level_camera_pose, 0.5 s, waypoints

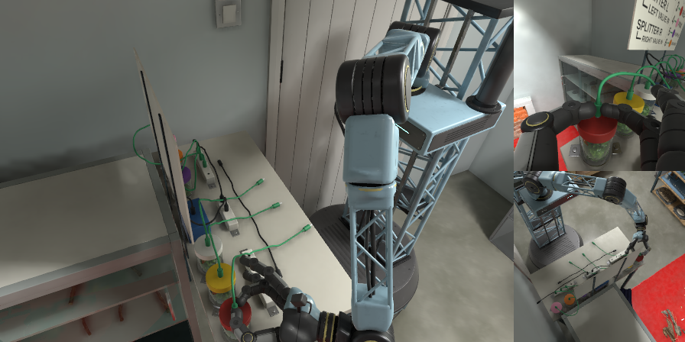R -35 713 365, -95 10 28, 28 0 96, 5, tips 0 -17 159, 30 94 176, 0 11 161, -30 95 176. Camera 1678, 1 67 74, 100 -1 0
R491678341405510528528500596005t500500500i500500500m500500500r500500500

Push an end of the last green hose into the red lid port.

R492682341405510528528500596000t500517488i500501500m500472480
